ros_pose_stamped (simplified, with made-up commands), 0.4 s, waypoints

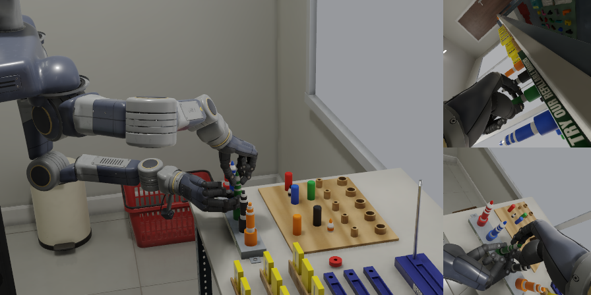R 474 -229 123, 0 -1 -100, 97 23 0, 6, tips 15 37 123, 24 58 125, 6 58 125, -10 42 56, -22 41 51. L 472 -225 70, 94 -35 -5, 35 94 -1, 12, tips 14 -33 124, 24 -60 126, 6 -61 125, -10 -43 56, -22 -42 51. Base. Camera -190 -1640 905, 37 83 -41, 91 -42 -4
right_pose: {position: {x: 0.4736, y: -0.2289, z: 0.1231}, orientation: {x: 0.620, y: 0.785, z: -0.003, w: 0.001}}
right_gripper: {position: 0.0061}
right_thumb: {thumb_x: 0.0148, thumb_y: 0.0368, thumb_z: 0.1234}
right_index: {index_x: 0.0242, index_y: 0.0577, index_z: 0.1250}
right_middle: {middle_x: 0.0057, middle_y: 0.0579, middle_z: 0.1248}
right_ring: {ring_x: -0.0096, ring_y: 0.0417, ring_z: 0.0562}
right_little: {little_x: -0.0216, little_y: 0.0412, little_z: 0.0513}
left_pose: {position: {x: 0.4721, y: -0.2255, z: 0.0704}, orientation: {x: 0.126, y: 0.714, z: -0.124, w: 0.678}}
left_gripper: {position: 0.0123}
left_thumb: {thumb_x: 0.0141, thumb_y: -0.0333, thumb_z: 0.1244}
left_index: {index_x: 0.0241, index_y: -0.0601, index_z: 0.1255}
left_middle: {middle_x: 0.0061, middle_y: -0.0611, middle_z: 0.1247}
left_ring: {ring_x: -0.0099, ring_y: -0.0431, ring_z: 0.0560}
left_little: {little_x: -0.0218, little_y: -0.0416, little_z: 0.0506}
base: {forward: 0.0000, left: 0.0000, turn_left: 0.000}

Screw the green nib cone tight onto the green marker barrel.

right_pose: {position: {x: 0.4760, y: -0.2258, z: 0.1234}, orientation: {x: 0.861, y: 0.508, z: -0.003, w: -0.001}}
right_gripper: {position: 0.0000}
right_thumb: {thumb_x: 0.0180, thumb_y: 0.0537, thumb_z: 0.1170}
right_index: {index_x: 0.0218, index_y: 0.0474, index_z: 0.1216}
right_middle: {middle_x: 0.0058, middle_y: 0.0495, middle_z: 0.1208}
right_ring: {ring_x: -0.0102, ring_y: 0.0432, ring_z: 0.0558}
right_little: {little_x: -0.0214, little_y: 0.0417, little_z: 0.0509}
left_pose: {position: {x: 0.4727, y: -0.2250, z: 0.0703}, orientation: {x: 0.125, y: 0.714, z: -0.123, w: 0.678}}
left_gripper: {position: 0.0004}
left_thumb: {thumb_x: 0.0171, thumb_y: -0.0513, thumb_z: 0.1184}
left_index: {index_x: 0.0212, index_y: -0.0479, index_z: 0.1206}
left_middle: {middle_x: 0.0057, middle_y: -0.0534, middle_z: 0.1214}
left_ring: {ring_x: -0.0101, ring_y: -0.0426, ring_z: 0.0558}
left_little: {little_x: -0.0210, little_y: -0.0408, little_z: 0.0510}
base: {forward: 0.0001, left: 0.0000, turn_left: 0.000}
